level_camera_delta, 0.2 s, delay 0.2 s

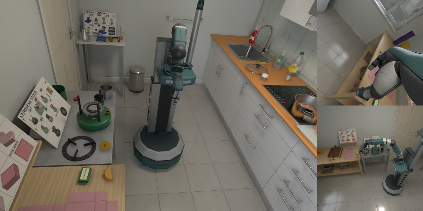R 147 644 907, -14 99 -1, 10 0 -100, 35, tips 15 12 125, 15 82 126, 6 44 75. Base. Camera 1070, 6 61 79, 99 -10 0

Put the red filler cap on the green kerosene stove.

R385531514500515504501t500499500i500500500m500500500 B500500500
